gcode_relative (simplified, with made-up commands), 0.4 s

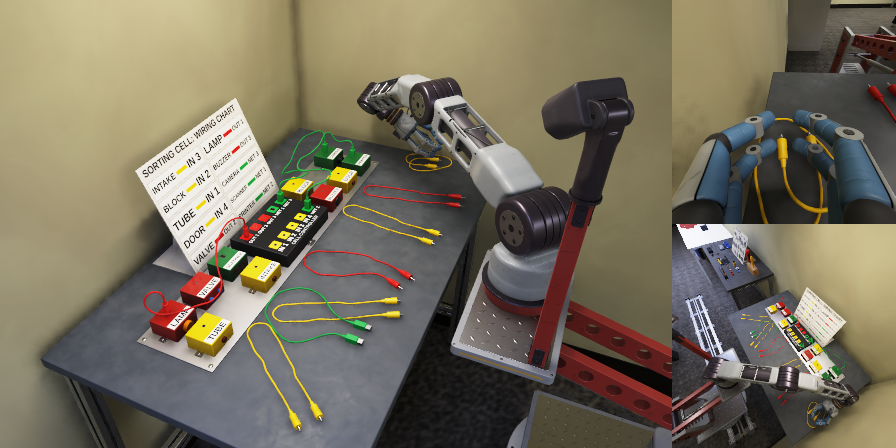R 665 -526 53, -84 -6 -54, -7 100 0, 19, tips 18 -17 147, 18 18 147, -18 17 146, -18 -17 146. Base. Camera 270 1028 930, 35 -72 -60, -91 -42 -2

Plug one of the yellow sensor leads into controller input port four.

G91 G1 X4.1 Y-1.7 Z-19.3 A0.0 B0.0 C3.8 S19.0
